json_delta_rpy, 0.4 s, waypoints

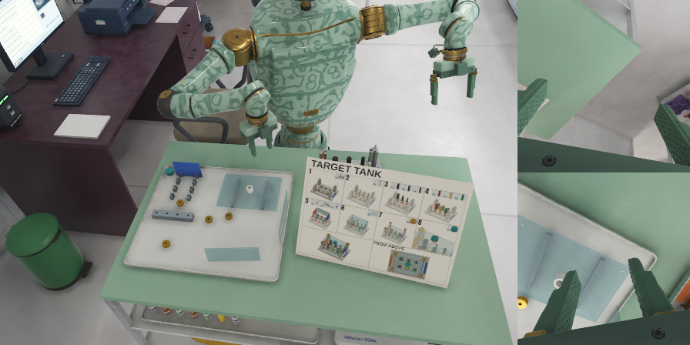R 382 -241 136, 2 1 -100, -33 95 0, 50. L 428 378 231, 38 0 -92, 0 100 -1, 110. Base. Camera 1342 -380 1056, -68 9 -73, 21 97 -8

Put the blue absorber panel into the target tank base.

{"right": {"position": {"x": -47.9, "y": -158.4, "z": -0.5}, "rotation": {"roll": -0.9, "pitch": 0.2, "yaw": 26.8}}, "left": {"position": {"x": 0.1, "y": -0.1, "z": 0.5}, "rotation": {"roll": 0.1, "pitch": 0.0, "yaw": 0.0}}}
